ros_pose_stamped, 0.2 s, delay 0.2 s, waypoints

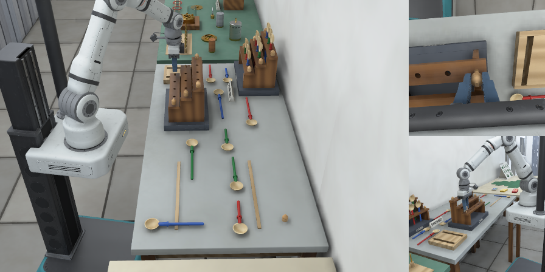R 311 468 1005, 0 0 -100, -20 98 0, 18. Base. Camera 722 -1274 1969, -12 79 -60, 99 16 0
pose: {position: {x: 0.3111, y: 0.4679, z: 1.0046}, orientation: {x: 0.099, y: -0.995, z: 0.000, w: 0.000}}
gripper: {position: 0.0178}
base: {forward: 0.0000, left: 0.0000, turn_left: 0.000}

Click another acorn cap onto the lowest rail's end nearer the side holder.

pose: {position: {x: 0.3111, y: 0.4679, z: 0.9777}, orientation: {x: 0.099, y: -0.995, z: -0.001, w: -0.001}}
gripper: {position: 0.0000}
base: {forward: -0.0002, left: 0.0000, turn_left: 0.000}
